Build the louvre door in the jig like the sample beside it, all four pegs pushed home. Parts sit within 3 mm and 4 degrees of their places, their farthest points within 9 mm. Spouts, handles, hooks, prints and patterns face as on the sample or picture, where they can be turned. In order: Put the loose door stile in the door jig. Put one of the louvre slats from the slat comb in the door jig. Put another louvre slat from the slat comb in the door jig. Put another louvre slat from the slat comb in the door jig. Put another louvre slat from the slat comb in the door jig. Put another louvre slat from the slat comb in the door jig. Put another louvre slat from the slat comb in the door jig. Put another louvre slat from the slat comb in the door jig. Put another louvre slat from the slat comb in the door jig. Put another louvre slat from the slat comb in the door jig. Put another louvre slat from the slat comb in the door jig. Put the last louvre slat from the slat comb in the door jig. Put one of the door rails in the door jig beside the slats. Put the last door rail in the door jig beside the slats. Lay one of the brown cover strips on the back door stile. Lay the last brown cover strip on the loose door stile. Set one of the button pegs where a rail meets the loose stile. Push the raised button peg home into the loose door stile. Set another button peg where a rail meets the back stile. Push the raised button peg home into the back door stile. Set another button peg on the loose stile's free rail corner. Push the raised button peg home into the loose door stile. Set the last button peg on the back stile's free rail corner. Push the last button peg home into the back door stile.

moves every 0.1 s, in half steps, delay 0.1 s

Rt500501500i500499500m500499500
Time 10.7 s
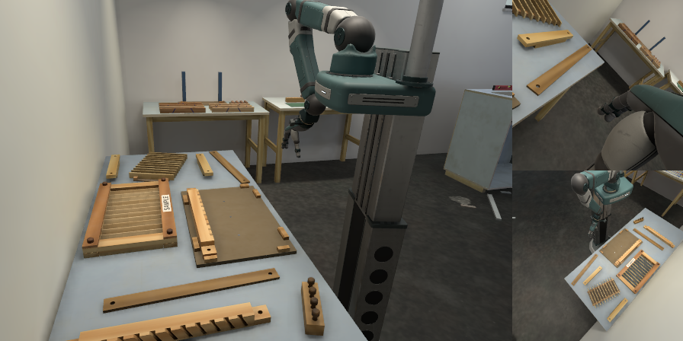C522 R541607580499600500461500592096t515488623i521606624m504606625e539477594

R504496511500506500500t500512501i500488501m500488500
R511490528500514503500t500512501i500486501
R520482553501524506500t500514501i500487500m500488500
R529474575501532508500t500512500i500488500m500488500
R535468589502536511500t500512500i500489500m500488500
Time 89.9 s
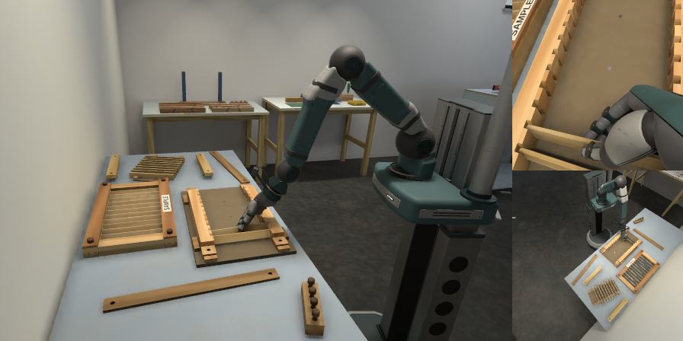C522 R494643487448558437481564574003t515537625i521554626m505555625e564515501

Rt500497500i501504500m500504500
Rt500496499i500507500m500506500
Rt500496499i500506500m500508501
Rt500498500m499510502
Rm499511502
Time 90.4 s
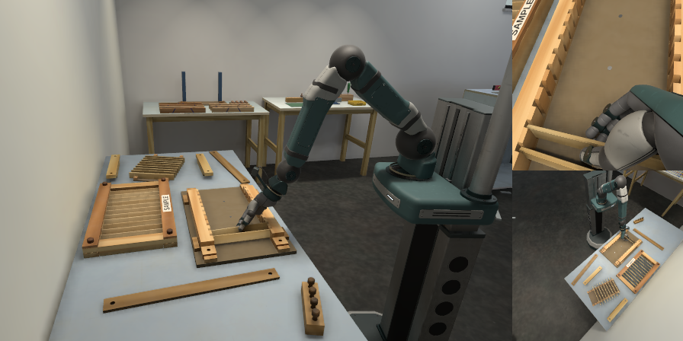C522 R494643486448557437481564574012t514532625i521561625m505556623e564515501

R501502498m499512503
R498490506m499513503
R498472513502500501500m499513504
R498446513502500501500m499510503
R492426511m500498501
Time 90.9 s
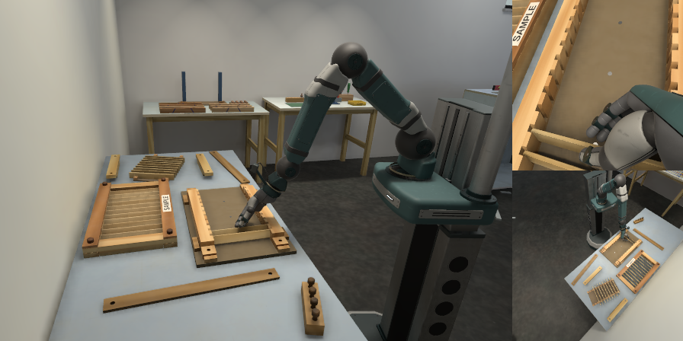C522 R494637488448558438480563575018t515532625i521561625m504569627e568511502

R461438521505498504500m500493499
R428466536509496504500m501492499
R405490546511494506500m500495499
R398498548512494507500
R399500551513492510500
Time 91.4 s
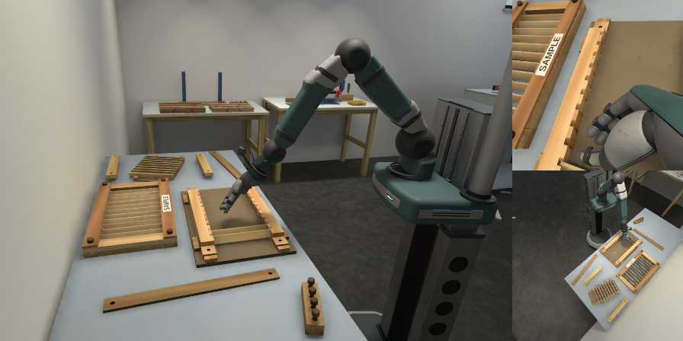C522 R473629498448561440474556579014t515532625i521561625m504561626e567512506

R399502554513492510500
R399502554514492508500
R397502553512492507500
R397502553514492508500
R399502554514492508500
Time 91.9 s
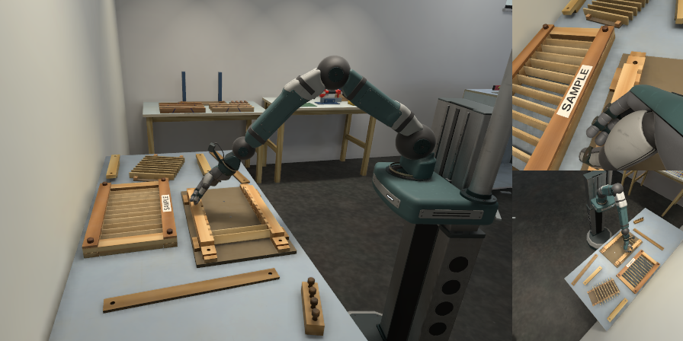C522 R450629509448564443466546582014t515532625i521561625m504561626e556526512

R399502554514490508500
R399500554515490506500
R404500550514490508500
R415502543512492507500
R437502533509494504500
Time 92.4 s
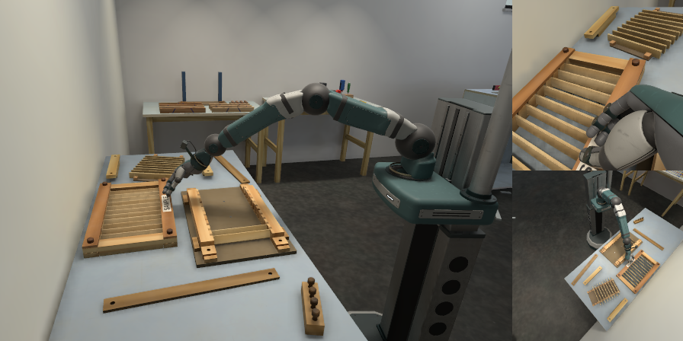C522 R425629522450568447456533584014t515532625i521561625m504561626e546549517

R460500523506496505500
R480498513
R494500505
hold
R500500500500500500500
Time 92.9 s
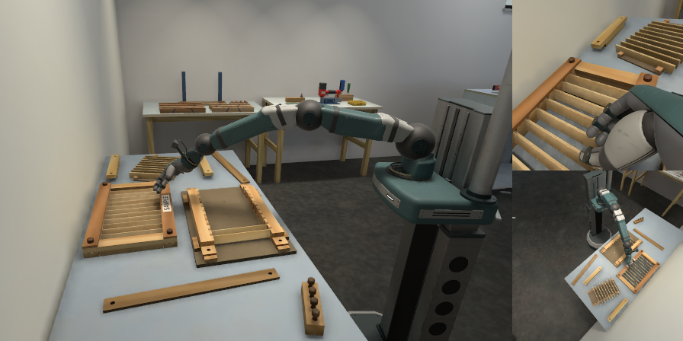C522 R420629525449569448454530584014t515532625i521561625m504561626e545557518

hold
hold
B501500499
B506500492
B517500480
R498502503 B530499464
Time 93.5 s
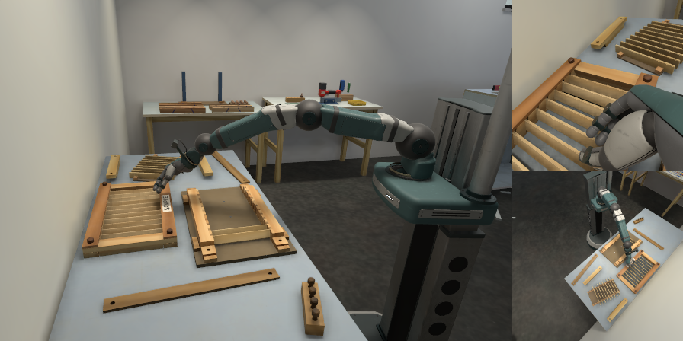C522 R419629527449569448455530584014t515532625i521561625m504561626e542557520

B542498449
R496504505 B551497438
B558496431
B563496426
R500502503 B565495423
